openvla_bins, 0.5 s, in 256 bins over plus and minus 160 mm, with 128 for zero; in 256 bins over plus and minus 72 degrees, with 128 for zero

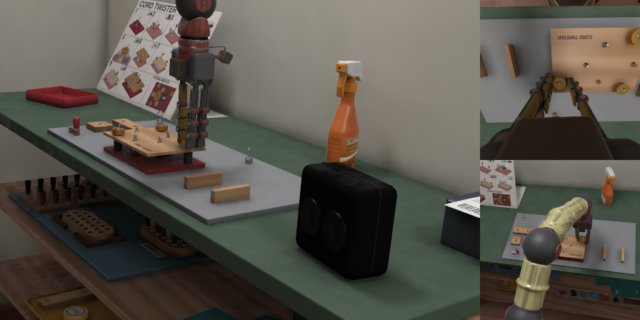R -107 -50 1504, -7 96 26, -61 -25 75, 35. Base. Camera 435, 7 -96 -26

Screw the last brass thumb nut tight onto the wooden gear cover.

127 129 128 132 72 113 68 128 128 128
